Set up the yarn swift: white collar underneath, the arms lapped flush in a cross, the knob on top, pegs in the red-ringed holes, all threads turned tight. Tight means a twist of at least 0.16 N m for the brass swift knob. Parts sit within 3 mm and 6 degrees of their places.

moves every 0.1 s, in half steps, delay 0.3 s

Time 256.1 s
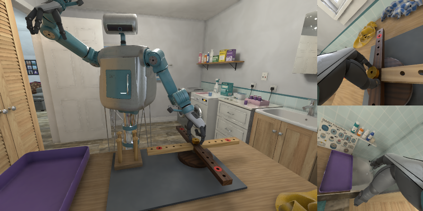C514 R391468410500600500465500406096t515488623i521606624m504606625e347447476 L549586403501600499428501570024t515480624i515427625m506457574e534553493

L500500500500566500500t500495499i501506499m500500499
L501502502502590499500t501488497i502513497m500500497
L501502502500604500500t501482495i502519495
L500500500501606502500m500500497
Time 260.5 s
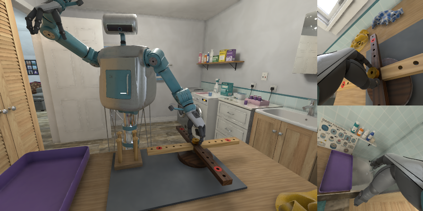C514 R391469410500600500465500406096t515488623i521606624m504606625e347448476 L548585403500600498443502582025t516481624i515425625m507456574e541549497

hold
L500500500500504500500t500496500i500504500
L500500500500508500500t500495500i500505500
L500500500500512500500
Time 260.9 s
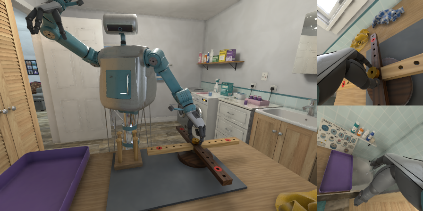C514 R391468410500600500465500406096t515488623i521606624m504606625e347448476 L548586403501600499443501582025t516481624i515425625m507456574e541549496

L500502500500518500500t500496500i500505500
L500500500500540500500t499500500i499500500
L501500502500562500500t500495499i501507499
L503502501500570500500t500488497i502514497m500500497
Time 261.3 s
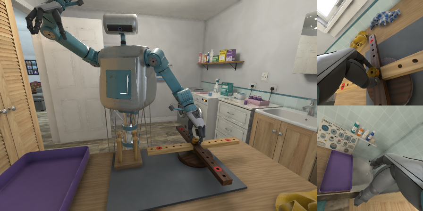C514 R391468410500600500465500406096t515488623i521606624m504606625e347448476 L548586403501600499449502586020t516477624i515429625m507456574e542548497

L502500499501568502500t501482496i503519495
L500500500501568502500m500500497
L500500500500568500500t500482496i502519495m500500497e552434479
L498500501500566500500m500500497
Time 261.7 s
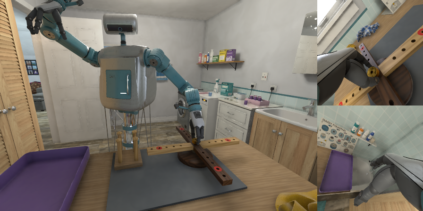C514 R392468410500600500465500406096t515488623i521606624m504606625e347448476 L549586403500600499489501599017t516475624i515430625m507456572e553538500

L498500501500564500500m500500497
L498500501500550500500m500500497
L498500501501534502500
L496500501501526502500t495483495m500500497
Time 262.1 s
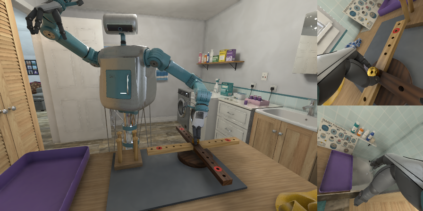C514 R391468410500600500465500406096t515488623i521606624m504606625e347448476 L549586403500600499536501593016t518474624i514430625m507456569e564524496

L498500501500524500500
L498500501500522500500t494484495i504519494m500500497
L500500500500494500500
hold
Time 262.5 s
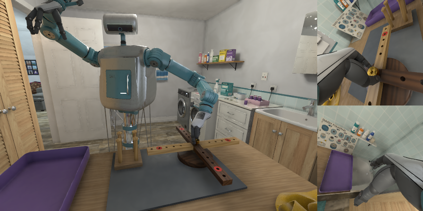C514 R391468410500600500465500406096t515488623i521606624m504606625e347448476 L549586403499600499557501582016t520474624i514431625m507456566e567520491

Lt493483495m500499499
hold
hold
L500498500t496490497i502512497
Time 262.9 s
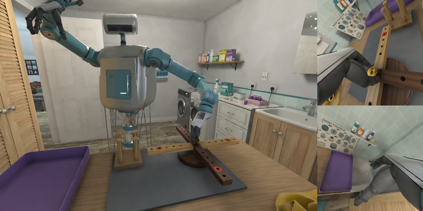C514 R391468410500600500465500406096t515488623i521606624m504606625e347448476 L549586403499600499556501583016t519475624i515431625m507456563e567520491

Lt499498500i500502500
L500496500t500501500i500499500m500501500
L500492500t500502500i500499500
L500480500t500502500i501498500
L500470500t500502500i500498500
L498476501t499507500i500493500m500500504
Lt498508500m500501506
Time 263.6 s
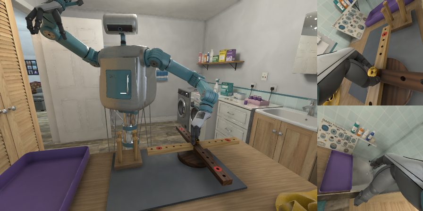C514 R391468410500600500465500406096t515488623i521606624m504606625e347448476 L549585403499600499556501583019t519477624i515429626m507456563e567520491

L500498500t497507500
Li500498500m500500506
Li500499500m499499506
Lt499501500i500498500
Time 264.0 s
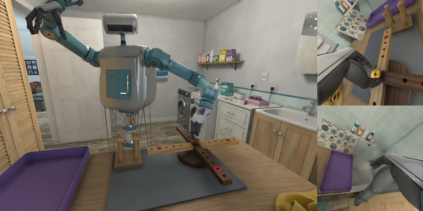C514 R391468410500600500465500406096t515488623i521606624m504606625e347448476 L549581403499600499557501582027t518482624i515423626m507457566e567519492

Lt499507501i502491501m499499514
Lt499516501i505482501m499489534
Lt499522499i506480500m499461548
Lt500520498i506483498m501440540
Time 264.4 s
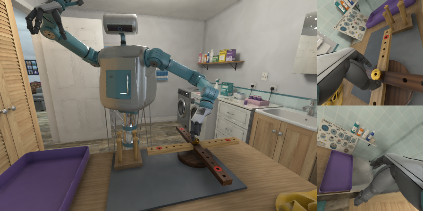C514 R391468410500600500465500406096t515488623i521606624m504606625e347448476 L549581403499600499557501582032t516486624i515421626m506456573e567519492

Li505490498m501453520
Lm501469503
hold
hold
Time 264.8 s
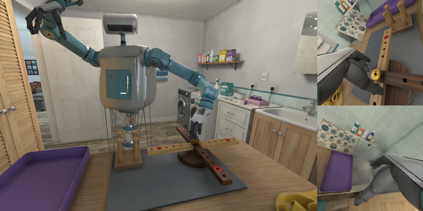C514 R391468410500600500465500406096t515488623i521606624m504606625e347448476 L549581403499600499557501582069t515503625i520401626m505437615e567519492

Li500499500
hold
hold
L491492499t500491501i500504501m500506500
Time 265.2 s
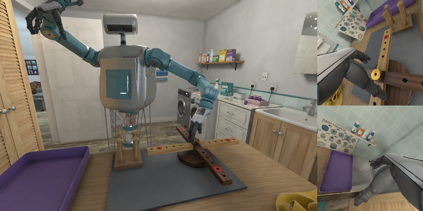C514 R391468410500600500465500406096t515488623i521606624m504606625e347448476 L549581403499600499557501582096t515512623i524395624m506395625e567519492

L475484495t500486501i500509501m500512500
L448476489t500485501i500511500m500513500
L424474484t500488500i500508499m500513500
L405474479500502500500t500488500i500508499m501513500
L397476478t500487500i500511500m501512500
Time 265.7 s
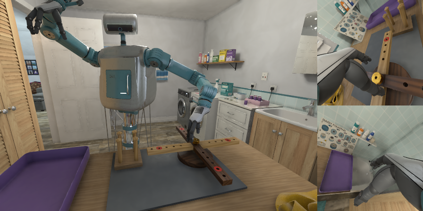C514 R391468410500600500465500406096t515488623i521606624m504606625e347448476 L545579403499600499557501582085t515502624i524402627m506402625e568518491

L395480478500502500500t500487500i500513500m500512500
L395484478t500489500i500512500m500512500
L392486477501502502500t500491500i500512500m500511500
L392486477t500498500i500505500m500505500
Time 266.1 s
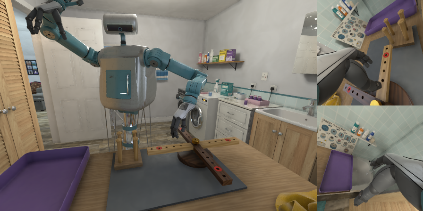C514 R391468410500600500465500406096t515488623i521606624m504606625e347448476 L525573399500600499558501582056t515487625i524414625m507417625e568517484

L397486478t500498500i500505500m500503500
L399490479500500500500i500501500
L402494480i500502500
L405496479501502502500t500496499i500502500m500502500
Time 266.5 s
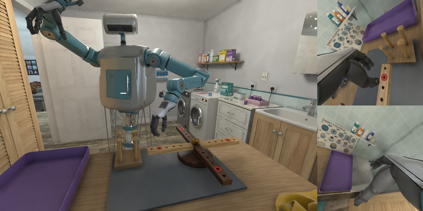C514 R391468410500600500465500406096t515488623i521606624m504606625e347448476 L503570394500600500559500581036t515478625i524426625m507428625e567516468

L426500485t501490498i500506499m500505499
L453504490t500498500i500501500m500501500
L478504496t500502500m500499500
Lt499505501
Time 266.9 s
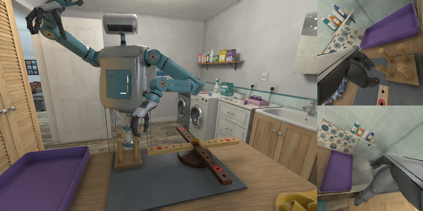C514 R391468410500600500465500406096t515488623i521606624m504606625e347448476 L483569390500600500559500581032t515476624i524429625m506430625e556526455

hold
hold
L500512500500502500500
L500524500
L500538500
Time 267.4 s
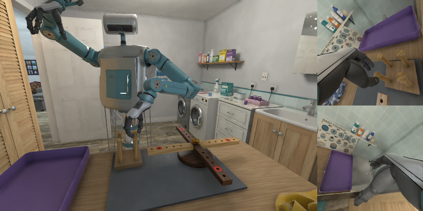C514 R392468410500600500465500406096t515488623i521606624m504606625e347448476 L479570389500600500559500581032t515476624i524429625m507430625e551531452

L500546500
L502544499
L500532500499500498500
L500516500
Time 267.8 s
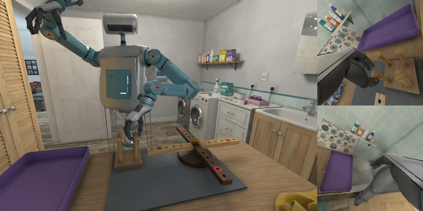C514 R391468410500600500465500406096t515488623i521606624m504606625e347448476 L479573389500600500560500580032t515477624i524429625m507430625e550532453

L500506500
hold
hold
hold
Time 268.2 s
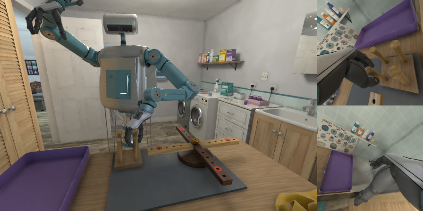C514 R391468410500600500465500406096t515488623i521606624m504606625e347448476 L479581389500600500560500580032t515477624i524429625m507430625e549534455

L500500500t500494500i500505500m500504500
L500502500
Li500505500m500504500
Lt500495500i500505500m500504500
Lt500496500i500505500m500504500
Lt500496500i500505500m500504500
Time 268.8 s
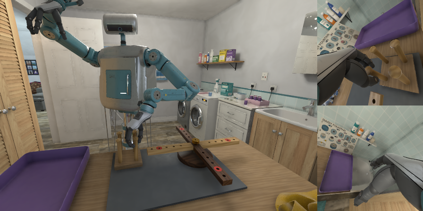C514 R391468410500600500465500406096t515488623i521606624m504606625e347448476 L479582389501600500560500580025t515473624i524433625m507433625e549535455

Lt500496500i500505500m500504500
L500496500t500496500i500505500m500504500
L500484500t500501500i500501500m500504500
L500468500m500505500
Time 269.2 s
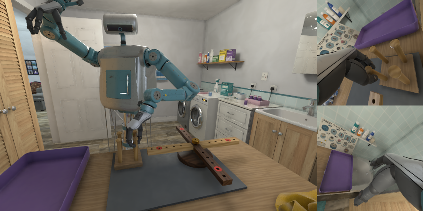C514 R391468410500600500465500406096t515488623i521606624m504606625e347448476 L479582389501600500560500580015t515468624i524438626m506437625e549535455

L503440501500502500500t500494498i499503498m500501499
L511418503t501488497i499506499m500501499
L542420508500502500500t501490498i500504499m500500499
L574436517501504502500t501491498i499505499m500502499
